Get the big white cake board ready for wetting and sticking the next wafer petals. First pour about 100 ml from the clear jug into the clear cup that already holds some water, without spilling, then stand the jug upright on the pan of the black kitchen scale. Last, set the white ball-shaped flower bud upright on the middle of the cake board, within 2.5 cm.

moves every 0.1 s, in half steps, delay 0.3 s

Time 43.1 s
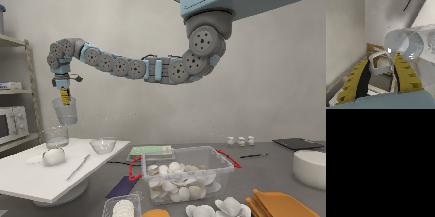C508 R369518480490596526538528412040e429467449

R546534548485470489500e528500563
R546534549487470490500
R552538550487468490500e530486560
R556542550489468491500e533498557
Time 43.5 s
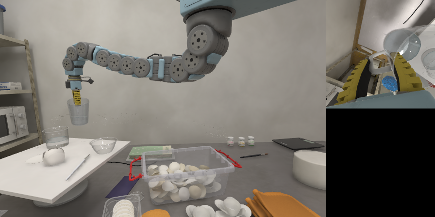C508 R378524491493599512560514421040e436466464

R565546550490468489500e535516553
R570548545489468486500
R570544543491468487500
R578548540490468484500
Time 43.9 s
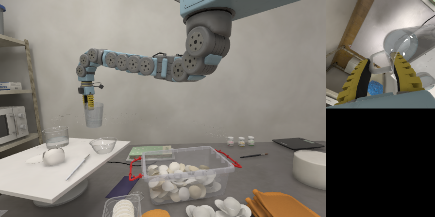C508 R390534502499600502578502437040e443467477

R580544536490470484500
R573538533491472485500
R553526524494482489500
hold
